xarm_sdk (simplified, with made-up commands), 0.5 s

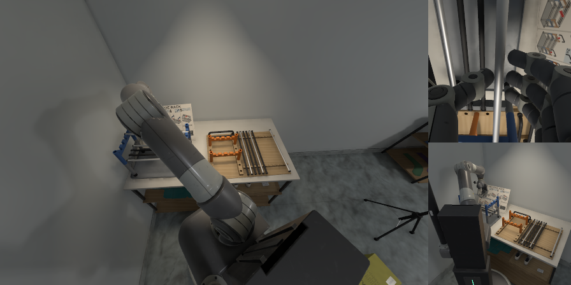R 727 44 262, 0 0 -100, 85 -53 0, 16, tips 0 -20 176, 30 19 177, 0 19 178, -30 19 178. Base. Head -35 50. Camera 3 113 920, 52 -36 -77, -57 -82 0
arm.set_servo_cartesian([727.1, 43.7, 262.2, 179.9, 0.0, 57.8])
arm.set_gripper_position(88)
arm.move_thumb(0.0, -20.0, 175.5)
arm.move_index(30.3, 19.0, 177.5)
arm.move_middle(0.0, 19.0, 177.6)
arm.move_ring(-30.3, 19.3, 177.8)
base.move(0.0, 0.0, 0.0)
head.move(-34.8, 50.3)

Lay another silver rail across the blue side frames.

arm.set_servo_cartesian([720.6, 34.5, 308.6, 179.9, 0.0, 58.1])
arm.set_gripper_position(103)
arm.move_thumb(0.0, -21.6, 175.3)
arm.move_index(30.3, 19.5, 177.5)
arm.move_middle(0.0, 19.6, 177.6)
arm.move_ring(-30.3, 19.7, 177.8)
